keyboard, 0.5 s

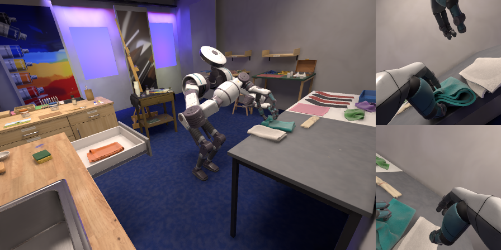R 505 415 1124, 22 96 -19, 69 -29 -66, 59, tips 21 18 154, 30 98 155, 6 98 155. L 611 561 1252, 37 79 -49, -48 61 63, 44, tips 21 -24 153, 30 -89 155, 6 -89 154. Base. Camera 1407, -3 41 91, 100 8 0

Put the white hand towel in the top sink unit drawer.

R> x1 L> a3 f4 w4 x17 thumb 0 -7 0 index 0 8 0 middle 0 8 0
